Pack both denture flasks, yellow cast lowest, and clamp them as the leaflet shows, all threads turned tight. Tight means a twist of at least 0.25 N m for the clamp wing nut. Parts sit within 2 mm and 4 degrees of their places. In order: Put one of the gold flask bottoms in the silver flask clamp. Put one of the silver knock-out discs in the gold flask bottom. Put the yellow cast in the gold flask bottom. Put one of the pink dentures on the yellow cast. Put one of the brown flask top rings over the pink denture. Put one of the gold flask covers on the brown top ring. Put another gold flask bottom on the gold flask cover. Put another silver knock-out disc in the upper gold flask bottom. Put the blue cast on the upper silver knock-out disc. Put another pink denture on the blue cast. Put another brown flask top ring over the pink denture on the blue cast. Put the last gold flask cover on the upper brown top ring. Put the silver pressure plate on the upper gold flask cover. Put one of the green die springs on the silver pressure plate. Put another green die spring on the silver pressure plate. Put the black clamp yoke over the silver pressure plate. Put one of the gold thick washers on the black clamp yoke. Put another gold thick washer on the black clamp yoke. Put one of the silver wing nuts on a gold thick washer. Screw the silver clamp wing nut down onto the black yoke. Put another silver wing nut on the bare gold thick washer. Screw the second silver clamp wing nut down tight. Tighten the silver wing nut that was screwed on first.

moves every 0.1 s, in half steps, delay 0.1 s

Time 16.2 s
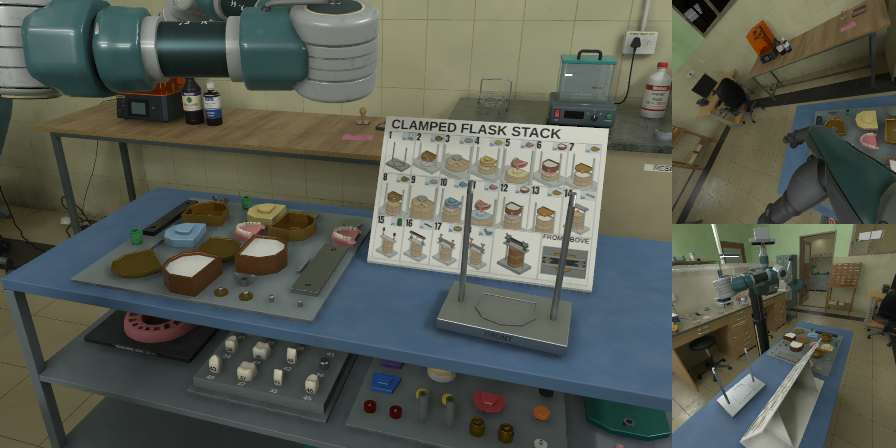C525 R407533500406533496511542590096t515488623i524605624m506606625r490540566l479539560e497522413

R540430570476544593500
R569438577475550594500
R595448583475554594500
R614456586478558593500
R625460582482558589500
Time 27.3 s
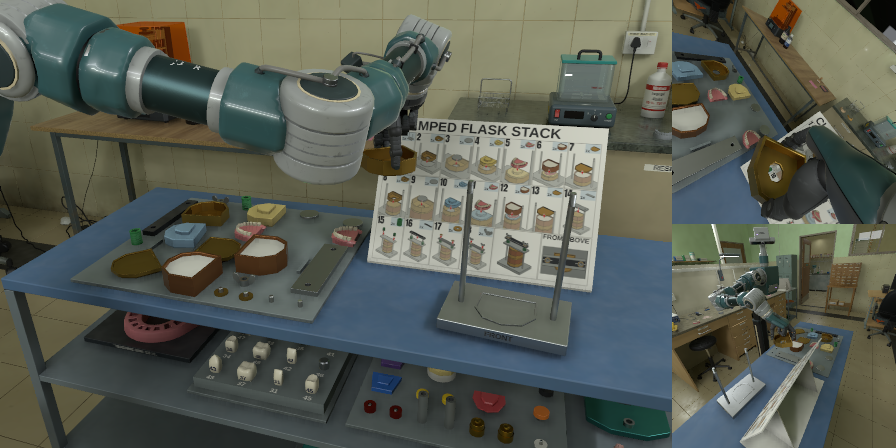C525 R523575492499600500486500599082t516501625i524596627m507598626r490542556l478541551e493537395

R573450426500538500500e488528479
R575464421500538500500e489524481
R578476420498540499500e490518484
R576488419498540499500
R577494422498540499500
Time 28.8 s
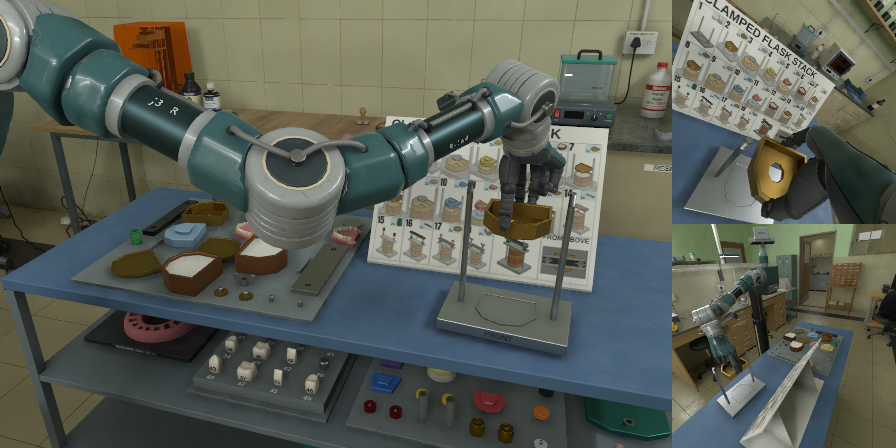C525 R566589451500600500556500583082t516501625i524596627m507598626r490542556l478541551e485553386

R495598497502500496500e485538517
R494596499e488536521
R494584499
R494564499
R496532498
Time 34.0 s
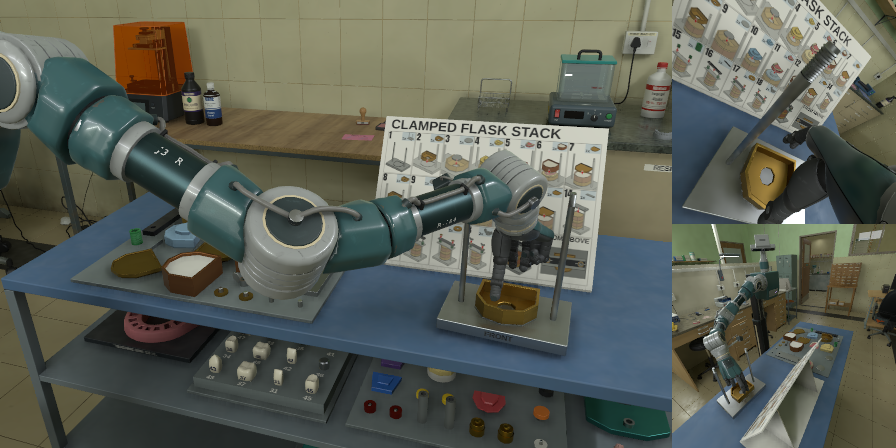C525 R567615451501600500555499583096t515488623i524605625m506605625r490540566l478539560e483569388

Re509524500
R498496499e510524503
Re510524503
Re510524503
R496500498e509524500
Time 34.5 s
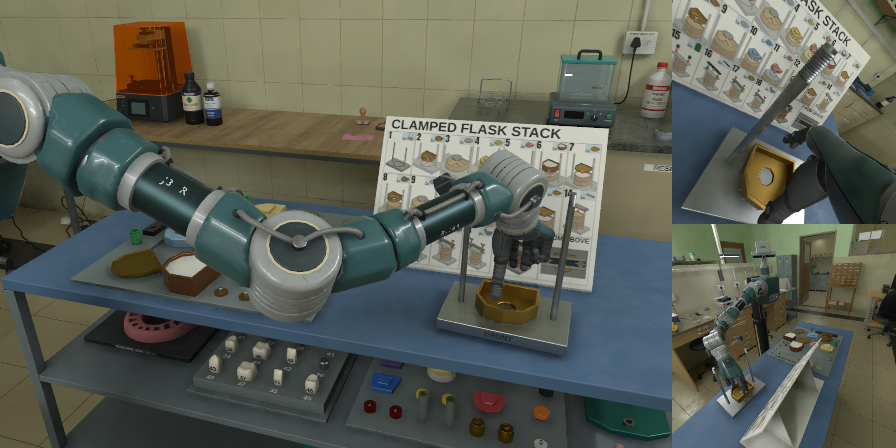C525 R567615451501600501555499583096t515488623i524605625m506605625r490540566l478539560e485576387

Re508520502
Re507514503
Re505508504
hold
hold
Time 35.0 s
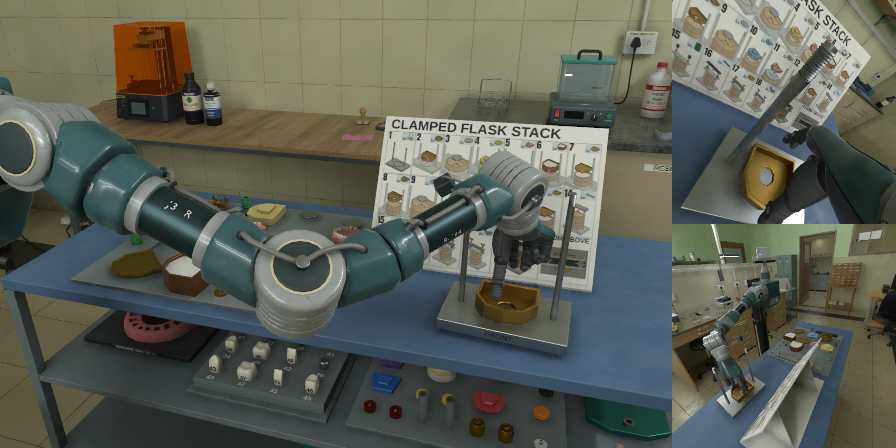C525 R567615451501600500555499583096t515488623i524605625m506605625r490540566l478539560e486581386

hold
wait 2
Ri498500500m499490500
Ri495501500m498466493
Rt500499500i493501499m499446471
Ri493501499m501451457
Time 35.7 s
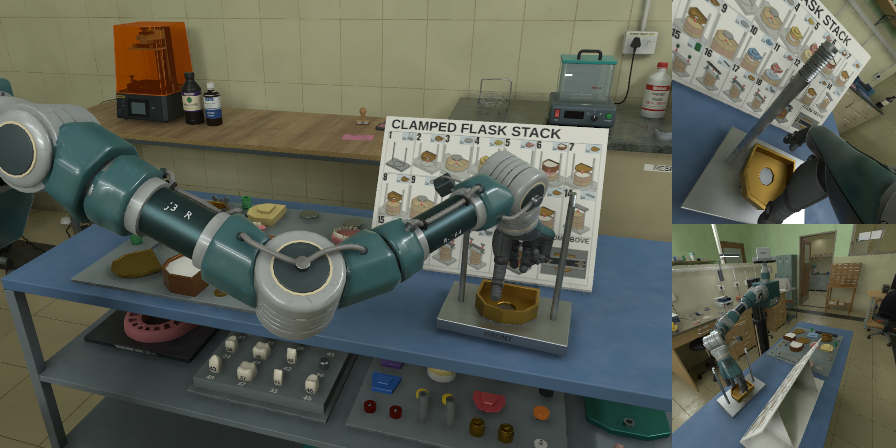C525 R567615451501600500555499583096t515488623i522605625m505593625r490540566l478539560e486581386

Rm502472461
Ri498502499
Rm500498492
Rm500500494
R496488498
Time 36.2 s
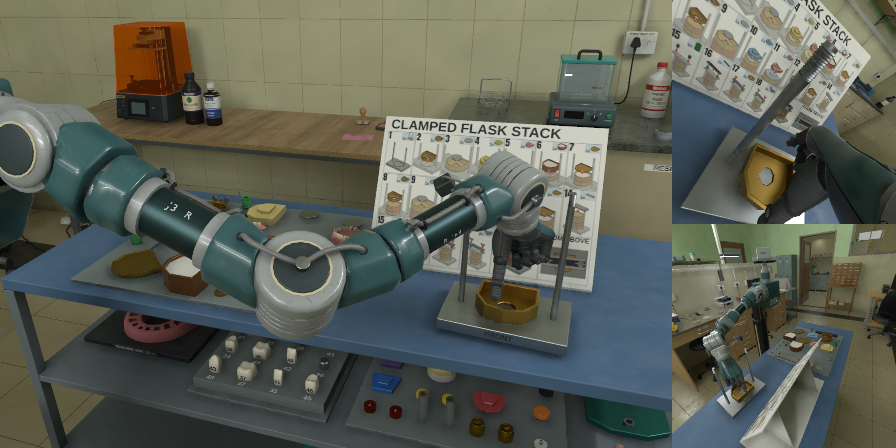C525 R567615451501600500555499583071t515488623i515604624m506544579r490540566l478539560e486581386

R496460498
R496426500500500500500
R497398501
R498384499
R498378499
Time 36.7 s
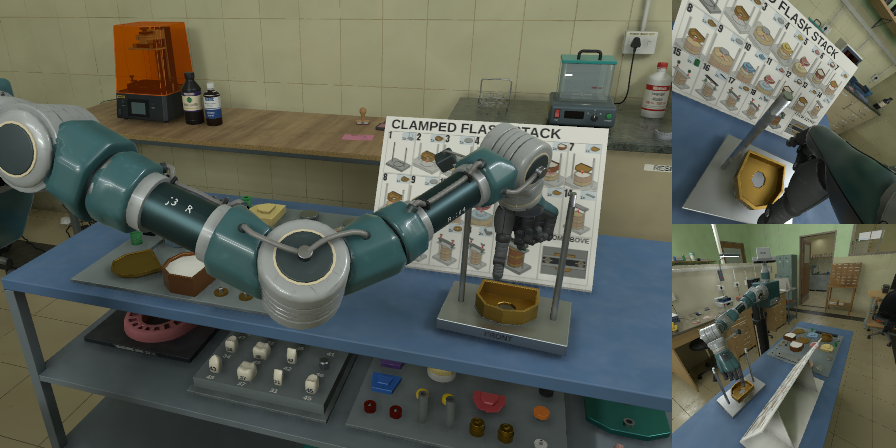C525 R566603451500600500555499583071t515488623i515603624m506544574r490540566l478539560e488576387

R496378498499500502500
R496378498
R496384498
R496404500
R496428498
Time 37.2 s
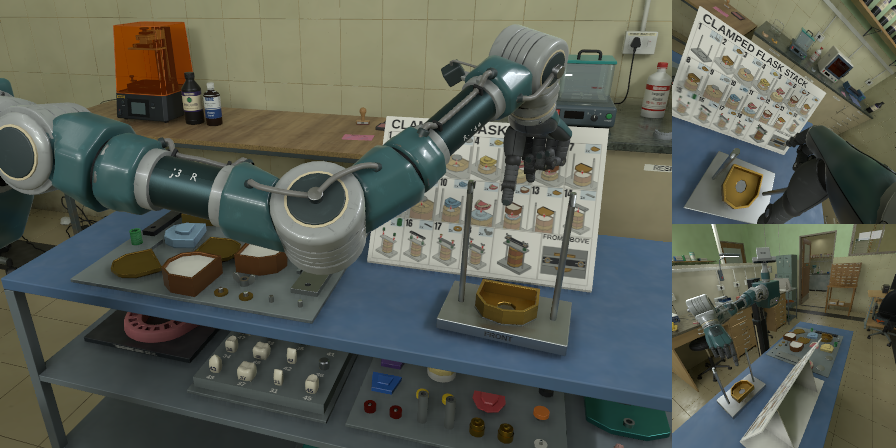C525 R567573451500600500555500583071t515488623i515603624m506544574r490540566l478539560e493560390

R496462498
hold
hold
hold
hold
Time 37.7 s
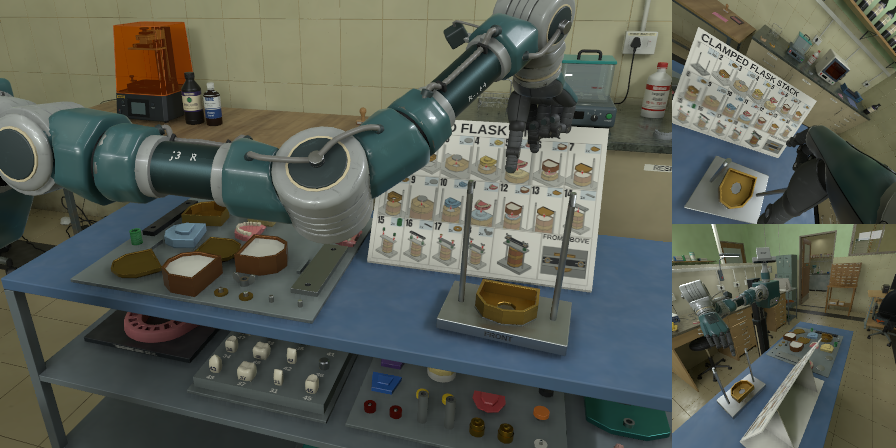C525 R567564451500600500555500583071t515488623i515603624m506544574r490540566l478539560e494553391

hold
hold
R495500497
hold
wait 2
R494476499
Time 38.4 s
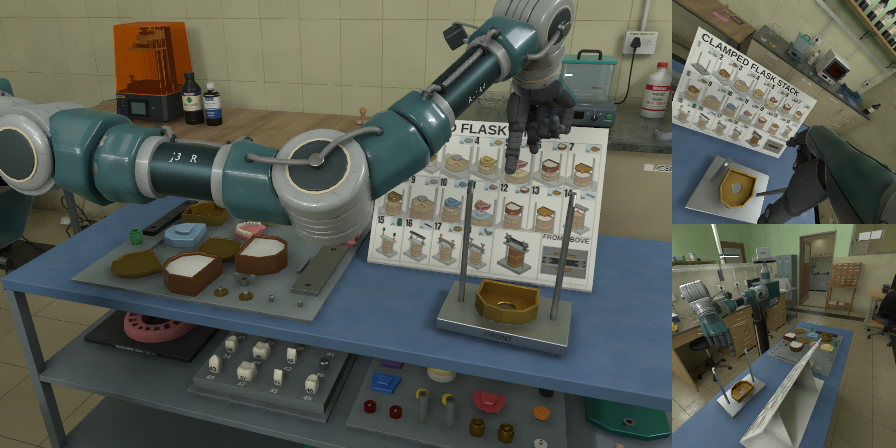C525 R566564451500600500555500583071t515488623i515603624m506544574r490540566l478539560e494554391

R494454499
R496432498
R496426498
R496432498
R495448497
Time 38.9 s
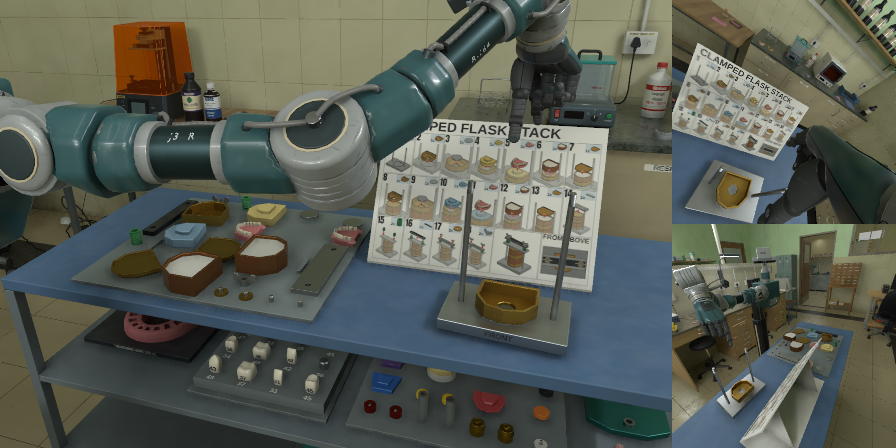C525 R566551451500600500555500583071t515488623i515603624m506544574r490540566l478539560e494544392

R495472497
hold
hold
R496500498
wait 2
R495500496
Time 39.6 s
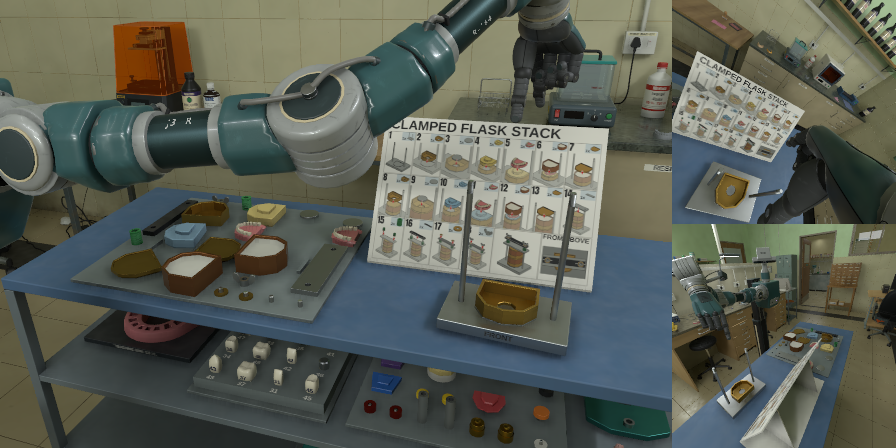C525 R566546451500600500555500583071t515488623i515603624m506544574r490540566l478539560e494538393

R498500495
R499500493503502499500
R500502491504502500500
R501504489506504501500
R503504488506504501500
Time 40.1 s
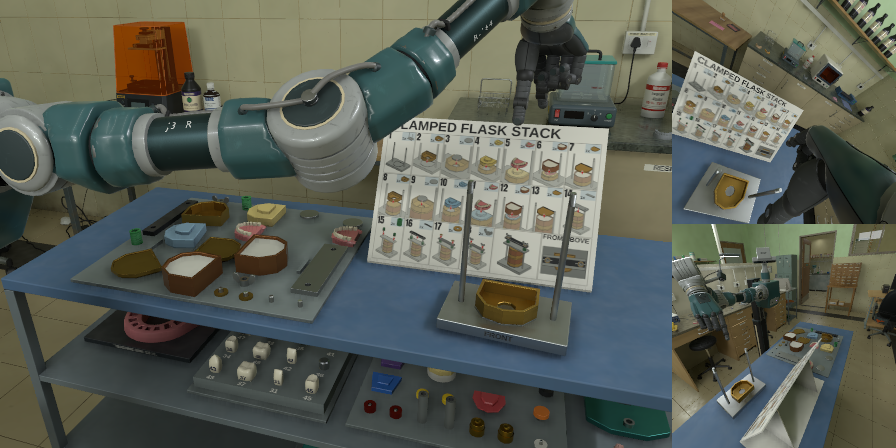C525 R567547450500600502556499583071t515488623i515603624m506544574r490540566l478539560e494539393

R503504488506504501500
R504508487506504501500
R504508487508504502500
R505510489508504502500
R506512492510504503500
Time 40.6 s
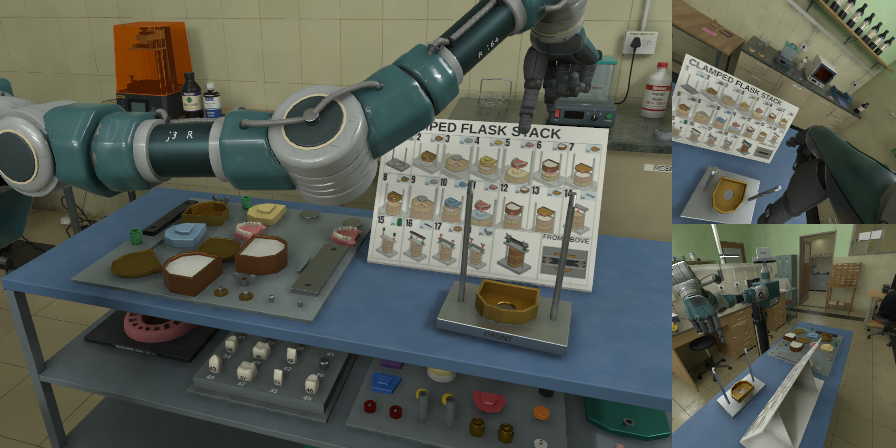C525 R569549447498600508559494581071t515488623i515603624m506544574r490540566l478539560e494543392

R506514496511504501500
R504514500511504501500
R505516504511502501500e502516501
R504514511513502502500e500512504
R504512515514502502500
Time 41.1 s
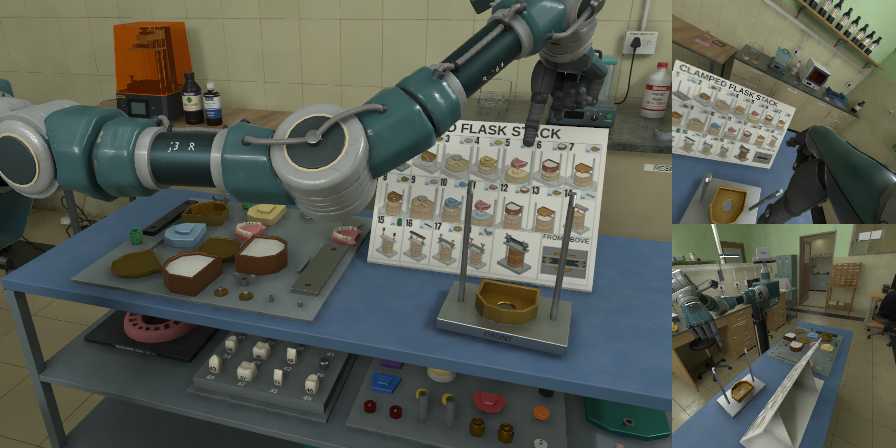C525 R572553448498598517561488578071t515488623i515603624m506544574r490540566l478539560e494548391

R502510523513500502500
R500508529513498502500
R499502535513498500500
R495496542513498500500e501476498
R495492548513498500500e513548566
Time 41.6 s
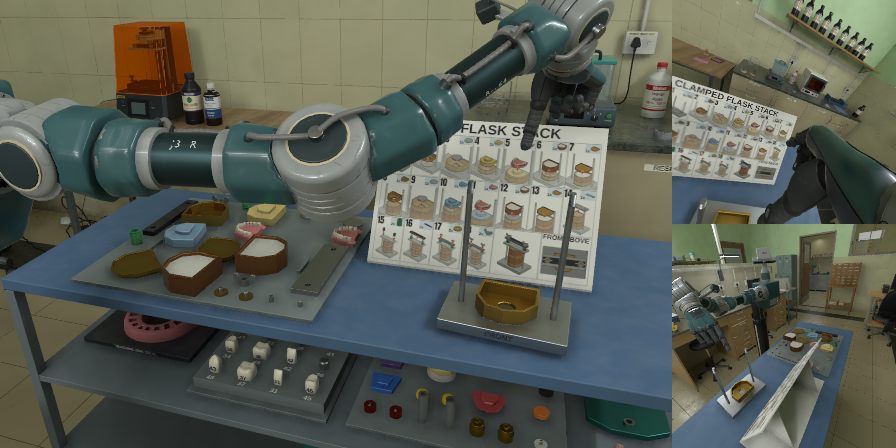C525 R574554456496596528561480577071t515488623i515603624m506544574r490540566l478539560e494548392

R490488557514496498500e518560582
R474500605513486500500e517566603
R446512678511472501500e516550625
R416510732506462501500e513530641
R390508754501456498500e507512643
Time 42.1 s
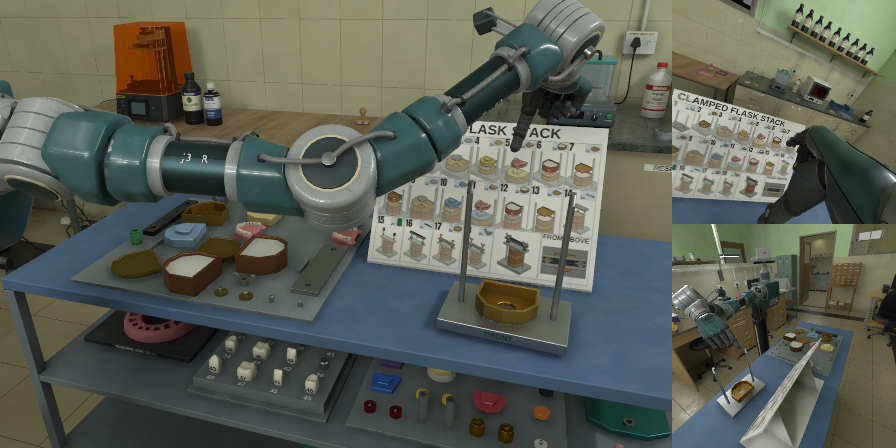C525 R572558469492593535557476578071t515488623i515603624m506544574r490540566l478539560e496555400

R380500733500456496500e501496629
R382494683498462495500e496484602
R384494644497464496500e487484583
R375490631495464497500e484476579
R372490623493464497500e482470580
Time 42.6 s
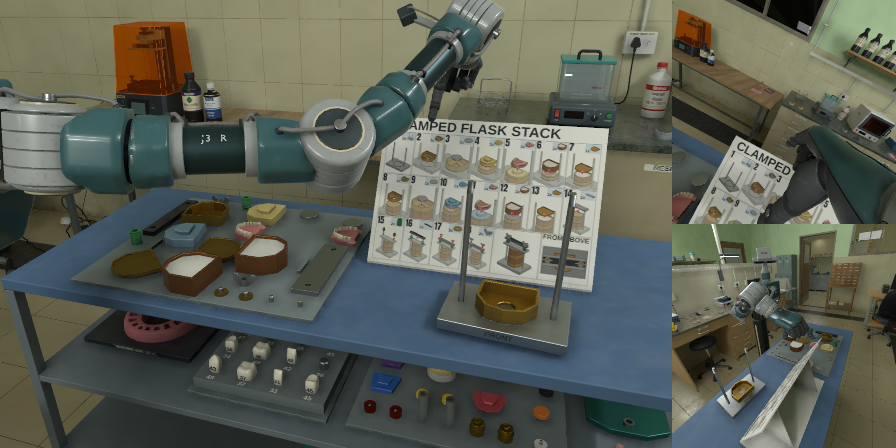C525 R543559520482594528525477594071t515488623i515603624m506544574r490540566l478539560e496554428

R371486611492466494500e480468575
R377482596493468492500
R382476579491472491500
R388478566491474491500
R397476557490476489500e473442543
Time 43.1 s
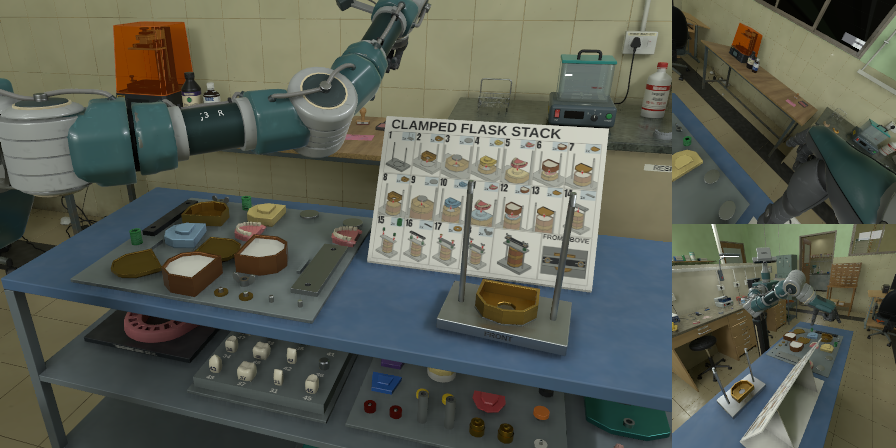C525 R513555545482597515497484599071t515488623i515603624m506544574r490540566l478539560e490547447

R406476548493478488500e477434534
R417472536493482486500e478436527
R421476531493484488500e473454534
R435482524493488488500e475462530
R444482520494490488500e476468526
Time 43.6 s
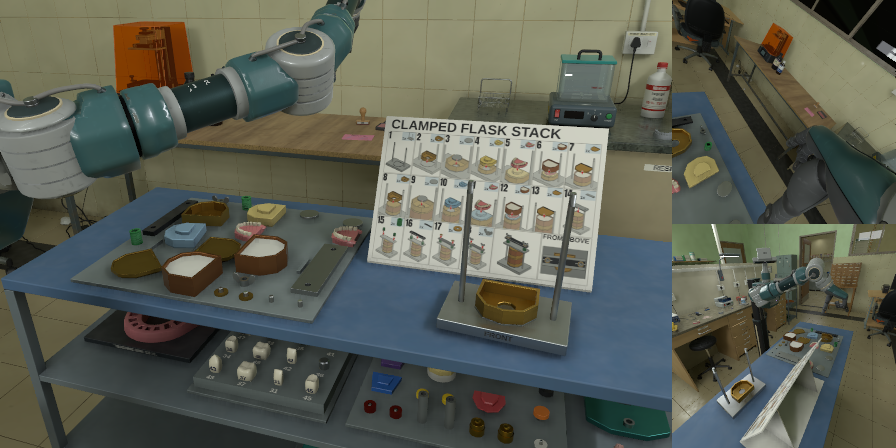C525 R492550556491599505479493598071t515488623i515603624m506544574r490540566l478539560e485535456

R454482513496492489500e481472522
R461484508495492491500e481476517
R469488505496494494500e484480515
R476492504496496494500e486486511
R483494503e490490511
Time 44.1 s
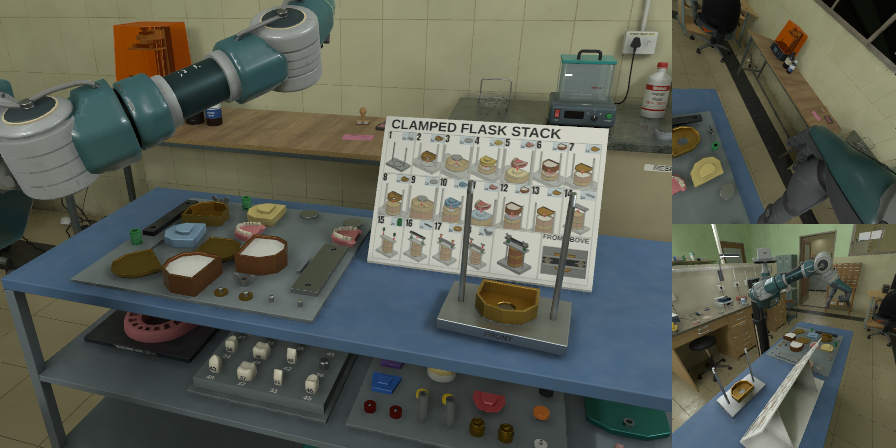C525 R483547559498600501473499596071t515488623i515603624m506544574r490540566l478539560e480527461

R489496499499498497500
R496498498
hold
hold
hold
R495528497t500504501i500496501
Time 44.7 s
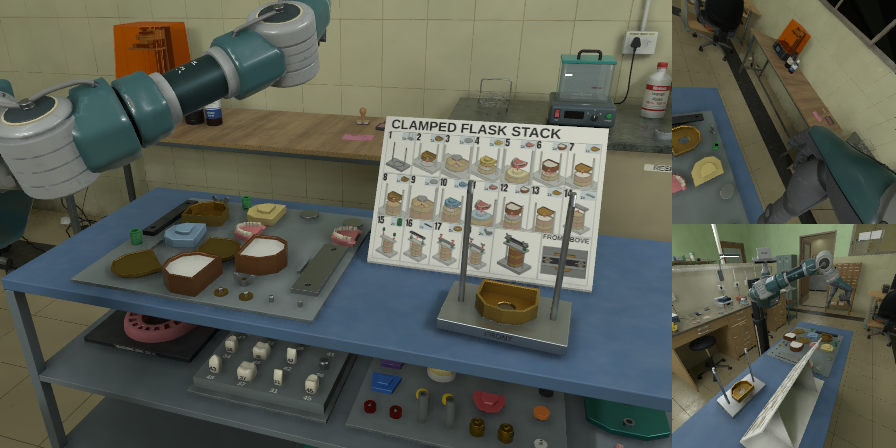C525 R482546560500600500472500596071t515488623i515603624m506544574r490540566l478539560e479526462

R495558497t500510501i500490501
R497586496t500511501i500488500
R499590497t500513500i500492499
R497594496t500512500i500492499e519542484
R495592497t500506500i500496500e515538483
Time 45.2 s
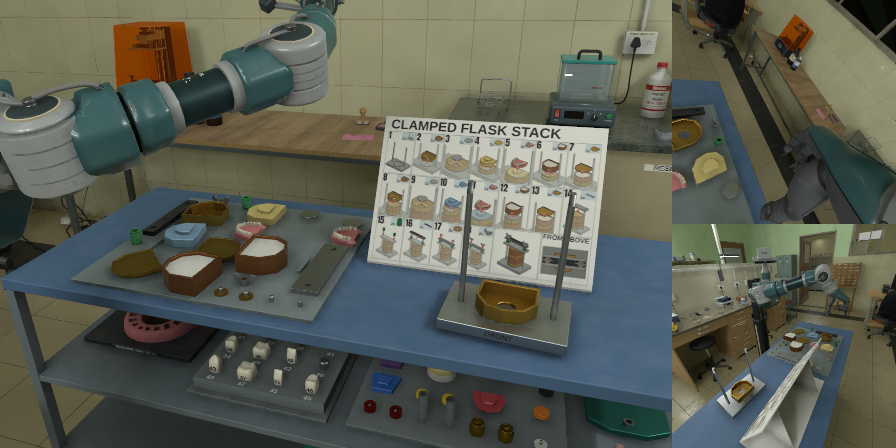C525 R481561559500600500472500596053t516499624i515591625m506544574r490540566l478539560e483534459

R495592497t500516500i500483500m500500498r500500498l501500498
R496594498t500504500i500497500m500499500r500500501l501500500
R496594498t500513499i500488499m500500499r500500499l500500499
R496592498t500496500i500505500m500500501r500500501l500500501
R497592496i500504500e503540495
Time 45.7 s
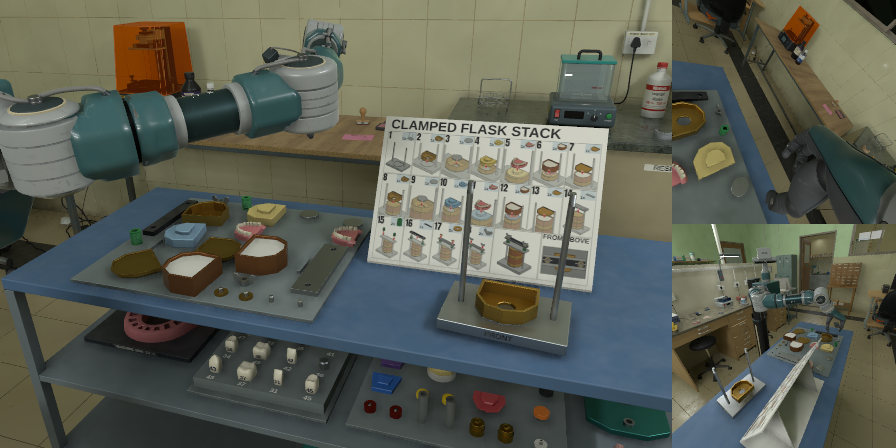C525 R481585559500600500472500596033t515513624i515579625m506543574r490540565l479539559e486544456

R497592496503500499500e503534499
R495594496
R495592497
R496592498
R496590498
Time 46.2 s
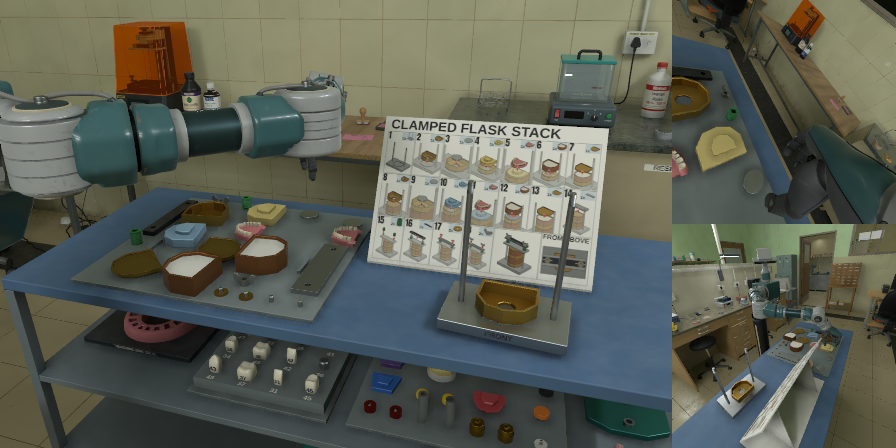C525 R481608559500600500472500596039t515510624i515583625m506544574r490540566l479539560e487553455

R496582498
R496566498
R496538498
hold
hold
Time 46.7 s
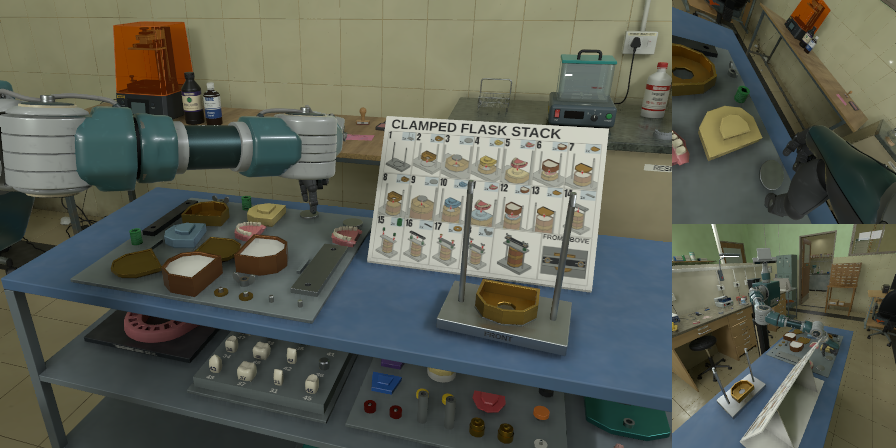C525 R481627559500600500472500596039t515510624i515583625m506544574r490540566l479539560e485562456

hold
hold
hold
R499496497
hold
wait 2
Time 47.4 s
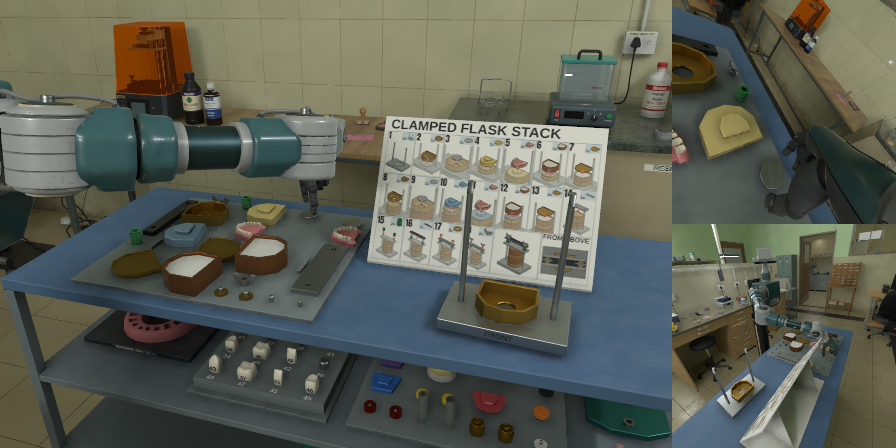C525 R481627559500600501472499596039t515510624i515583625m506544574r490540566l479539560e485562456

R496512498
R496524500
R496530500e490512511
R497526501
R499516497
hold
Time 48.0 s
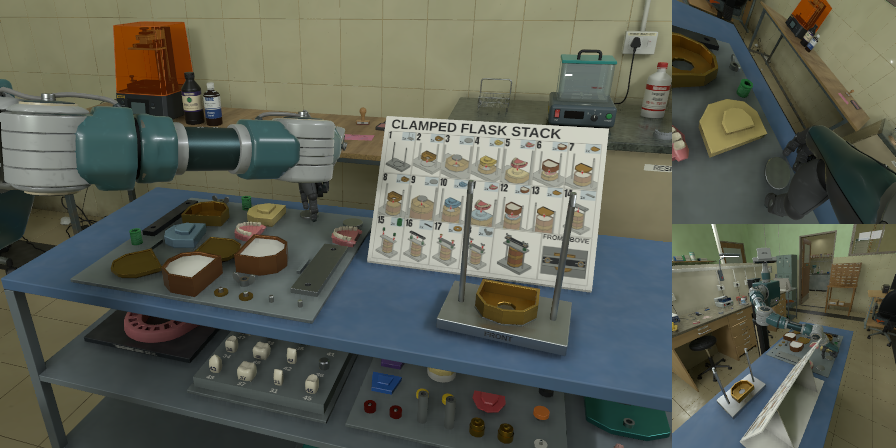C525 R481632560500600501472499596039t515510624i515583625m506544574r490540566l479539560e484564457

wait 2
Rt500506500i500495500
R497502496
hold
Rt500504500i500495500
Rt500504500i500495500
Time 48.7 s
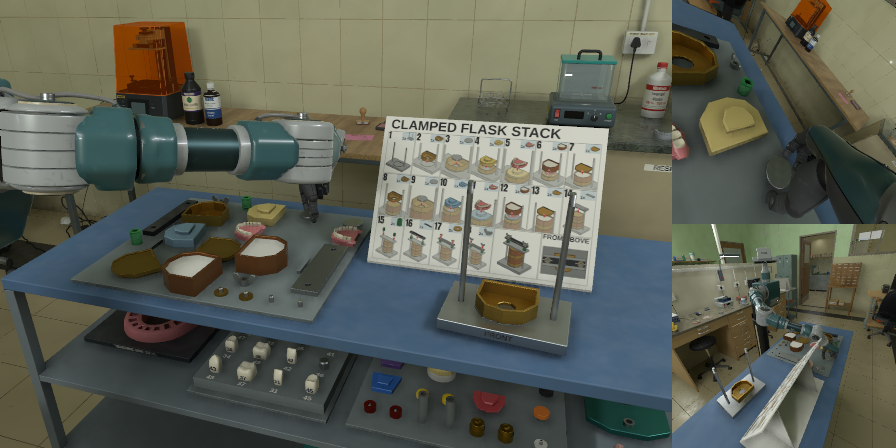C525 R481632560500600501472499596032t515514624i515579625m506544574r490540566l479539560e484564457

R496502498
Rt500504500i500495500
Rt500504500i500495500
R497502496t500504500i500495500
Rt500504500i500495500
Rt500500499i500499500
Rt500504499i501495499l500500499
Rt500509499i501491499m500500497r500500498l500500497
Rt501512499i502488498r500500497l501500497
Rm500500497
Rt501512498i501487498m500500497r500500497l501501498
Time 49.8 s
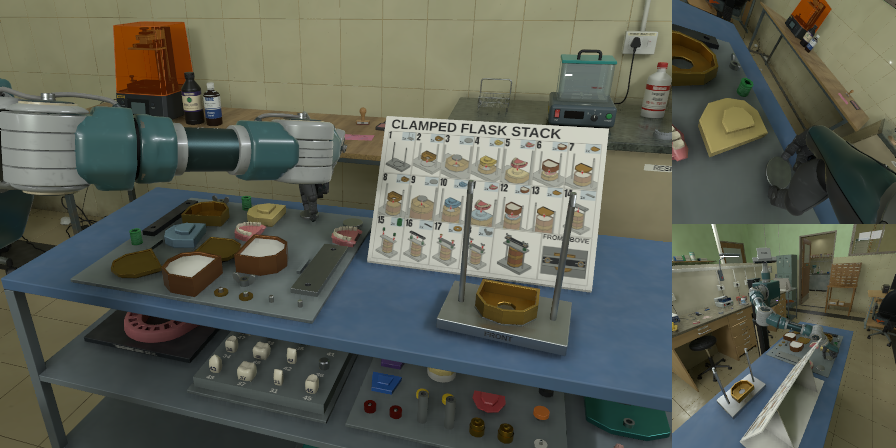C525 R481632560500600501472499596025t515519624i515574625m506544571r490540564l479539557e484564457

Rt501511498m500500497r500500497l500500498
Rm500500497l500500498
Rm500500497r500500497l500500498
hold
R497500496m500500497r500501497l500501498
hold
Rm500500497l500501498
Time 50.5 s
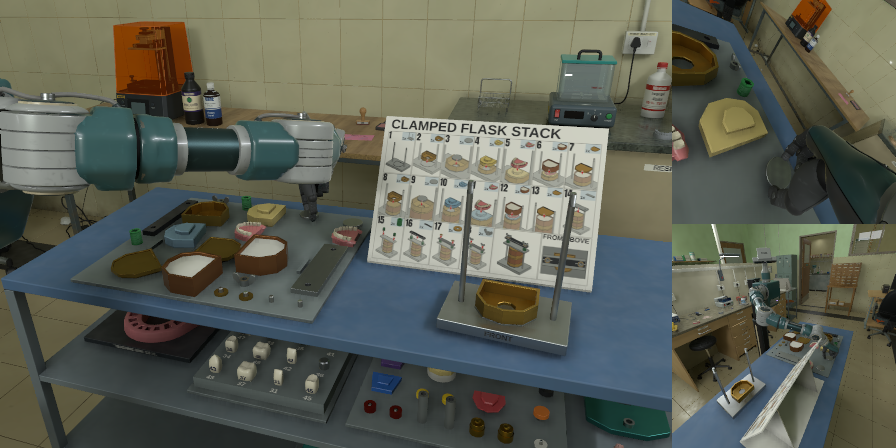C525 R481632560500600501472499596024t515519624i515574625m506544566r491540559l479540553e484564457

Rm500501498r499501499
R499498497
hold
R499496497r500501499l500501499
R497494496
R496490498
R496488498
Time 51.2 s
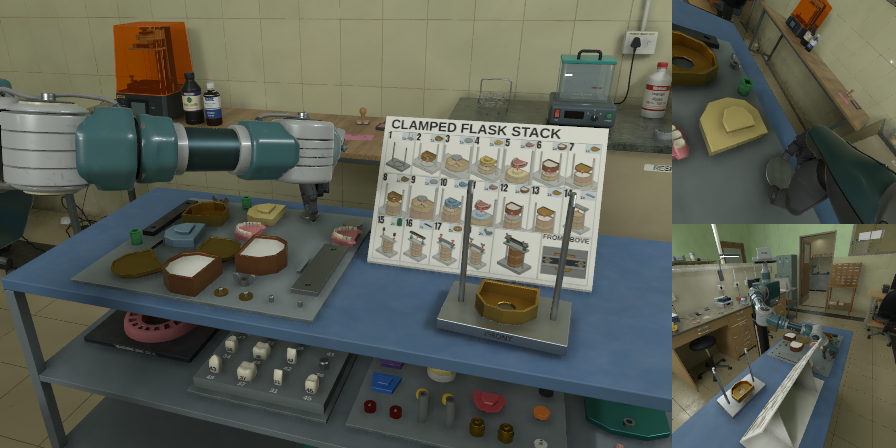C525 R481632559500600501472499596025t515519624i515574625m506545563r490542556l478542551e484564457

R496488498
hold
hold
hold
R498486499
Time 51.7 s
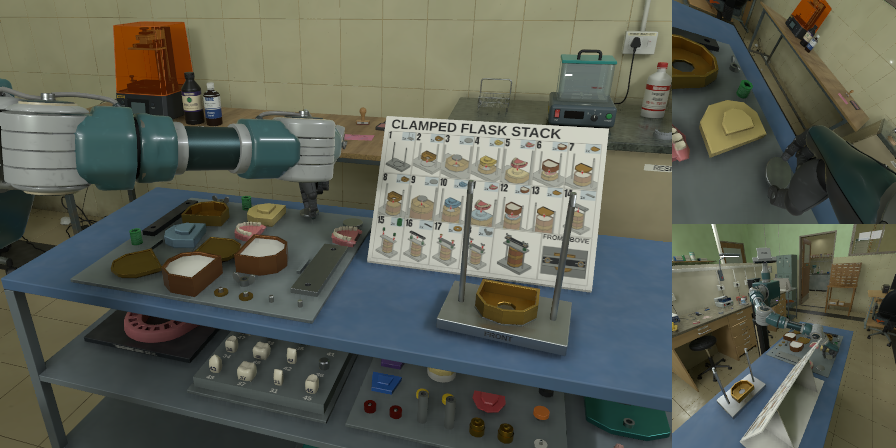C525 R481630559500600501472499596025t515519624i515573625m506545563r490542556l478542551e484563457

R496472498
R496454498
R500446496500502500500
R515430478498508499500
R532422456498516499500e530456457
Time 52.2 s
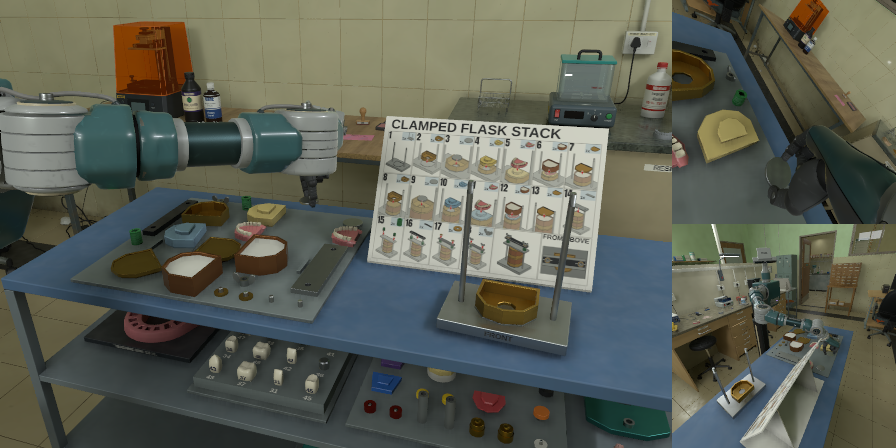C525 R481622559500600501473499596025t515519624i515573625m506545563r490542556l478542551e485560456

R550424433500524500500e538452430
R558434421500528500500
R562442417500530500500
R561444418500532500500
R561444418497532501500
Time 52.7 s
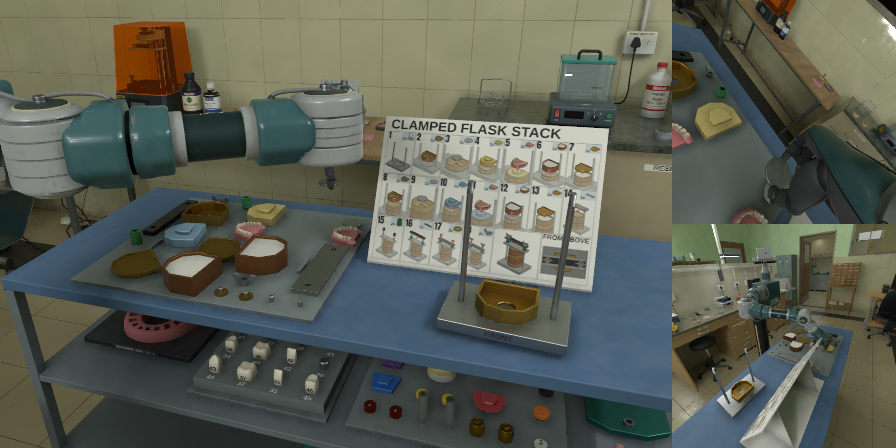C525 R495605541500600501494499600025t515519624i515573625m506545563r490542556l478542551e494550438

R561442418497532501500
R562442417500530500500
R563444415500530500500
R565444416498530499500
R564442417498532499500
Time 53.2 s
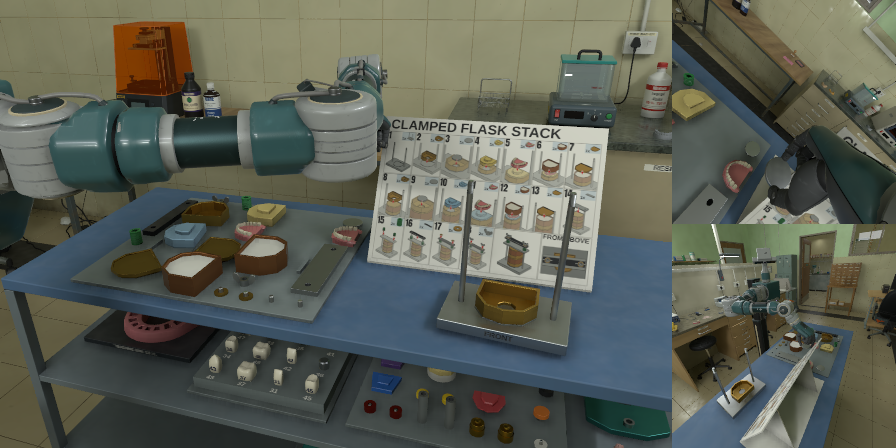C525 R511591521500600501522500598025t515519624i515573625m506545563r490542556l478542551e497547417

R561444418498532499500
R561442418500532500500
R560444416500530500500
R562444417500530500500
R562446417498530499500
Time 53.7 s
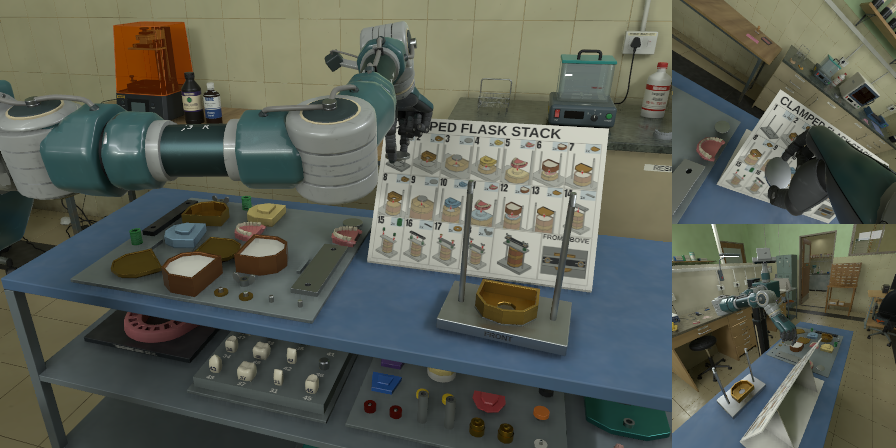C525 R528577500500600500547500588025t515519624i515573625m506545563r490542556l478542551e496547401

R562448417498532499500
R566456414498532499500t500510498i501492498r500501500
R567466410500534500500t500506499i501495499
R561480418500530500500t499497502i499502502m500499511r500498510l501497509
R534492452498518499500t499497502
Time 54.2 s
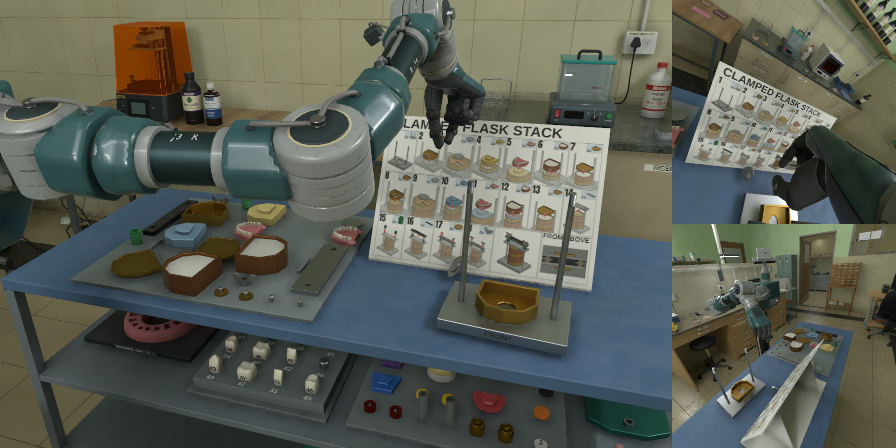C525 R545567478500600501570500571004t516533622i517559623m506545563r490543556l478542551e494547392

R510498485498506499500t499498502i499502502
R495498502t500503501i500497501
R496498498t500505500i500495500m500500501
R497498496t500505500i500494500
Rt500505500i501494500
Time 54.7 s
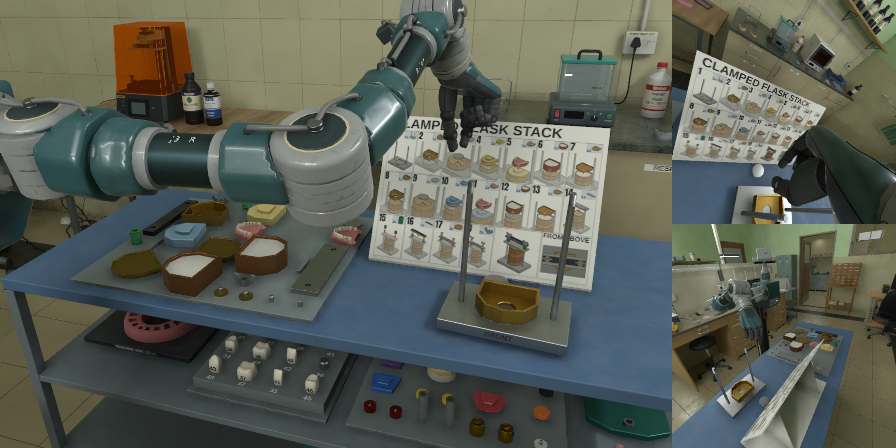C525 R548566474500600500573500568004t515533624i516560626m506544574r490540566l479539560e494548390

Rt500504500i501494500
Rt500504500i501494500
R502504501500506500500t500496500i499506499
R514516502500520500500t500489500i499513499
R529526505500534500500t500483500i499519500
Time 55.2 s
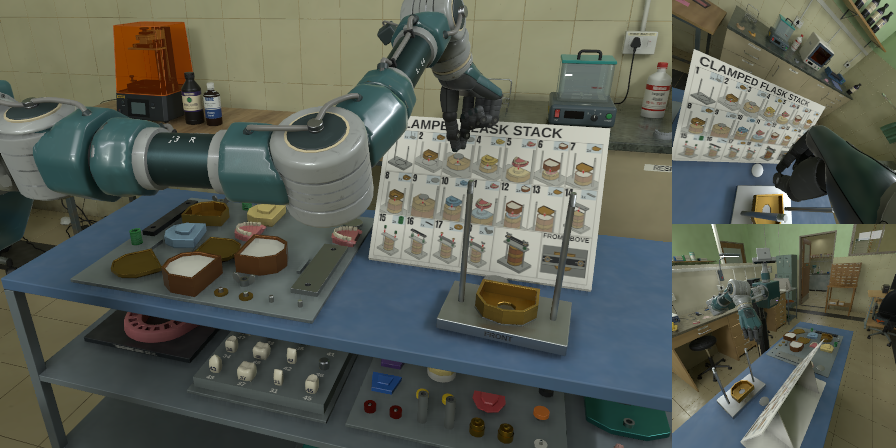C525 R548567474500600500575500566000t515536624i516555626m506543574r490540566l479539560e494548390

R535532506501540498500t500481500i499520500
R535532506501540498500t500481500i499519500
R535532506501540498500t500487500
R535532506501540498500i500507500
R534534507499540497500
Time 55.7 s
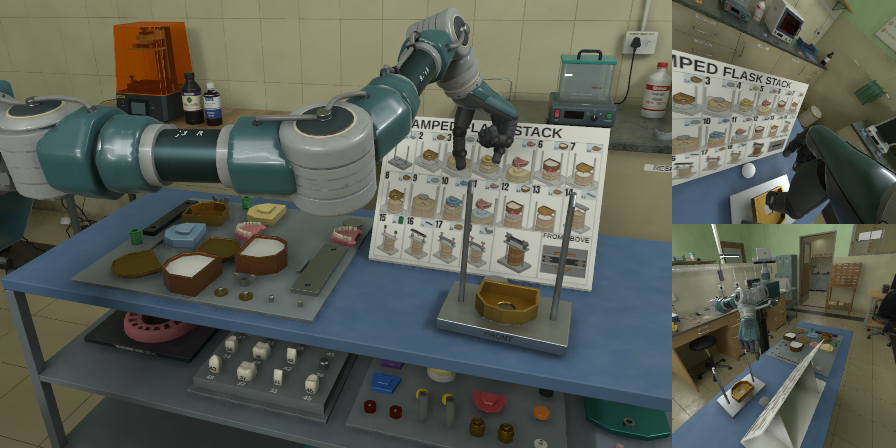C525 R558575476500600501593500537037t515511625i515582625m506544574r490540566l479539560e495547395

R532536507498540499500
R534540507500540500500
R533550505501538498500
R531566506501536498500
R524580505499530497500
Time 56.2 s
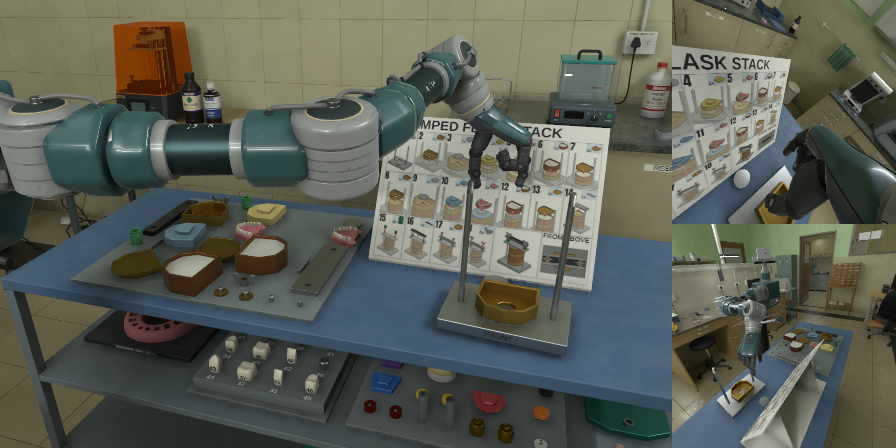C525 R567587478500600501600500504039t515510625i515584625m506544574r490540566l479539560e497547406

R514588507500518500500
R505590504
R499592502501502498500e500514513
R497592501
R499590502
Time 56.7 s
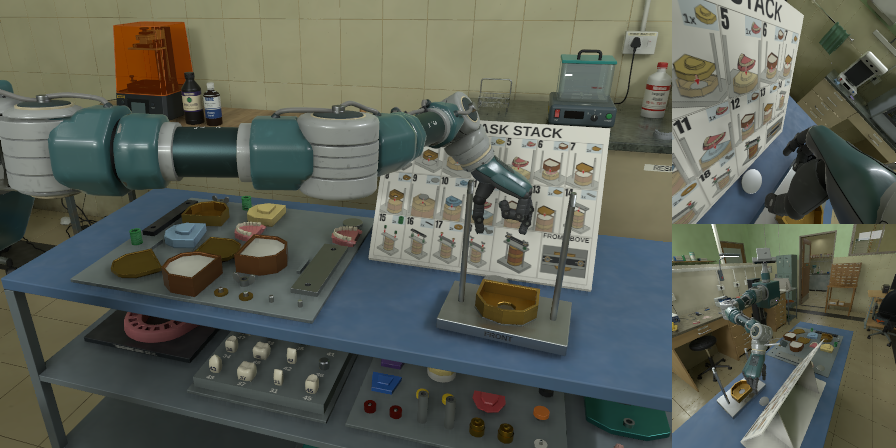C525 R570610480500600501600500493039t515510625i515584625m506544574r490540566l479539560e497551412

R499588502
R496576503
R497556501
R496528498
hold
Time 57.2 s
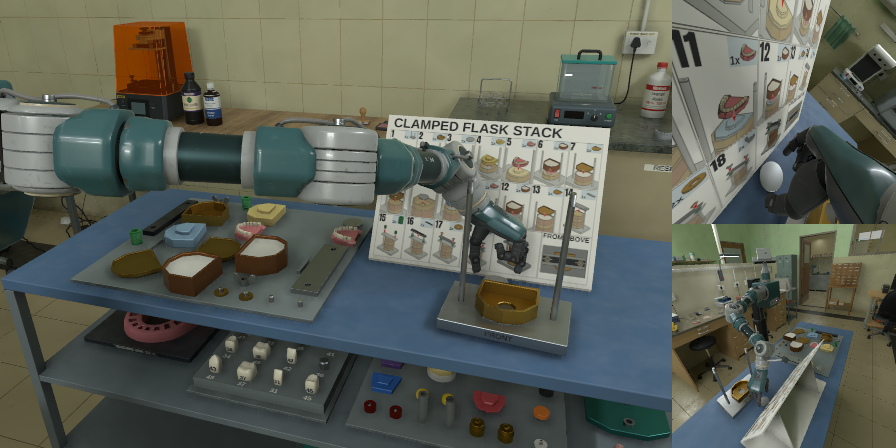C525 R571629481500600501600500493039t515510625i515584625m506544574r490540566l479539560e497556417

hold
hold
R497510501
R496522503
R495528502
